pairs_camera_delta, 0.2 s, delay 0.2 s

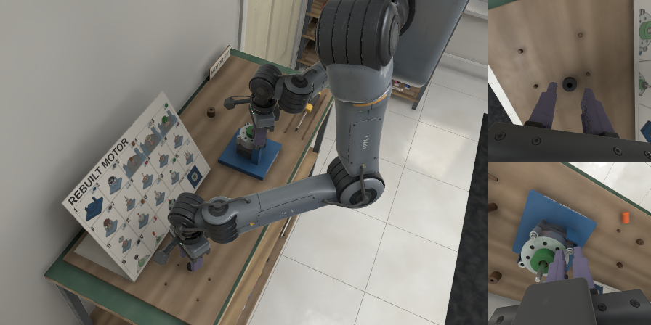R 40 -69 1284, -7 63 78, 20 77 -61, 14. L -131 238 1124, -6 63 77, -64 -62 45, 37. Base. Camera 1087, 6 -63 -78

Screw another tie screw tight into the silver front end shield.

R: position x=+0 y=-1 z=-1 rotation rx=+2.8 ry=-29.6 rz=-36.6 | L: position x=+0 y=+0 z=+0 | base forward=+0 left=+0 turn_left=+0.0
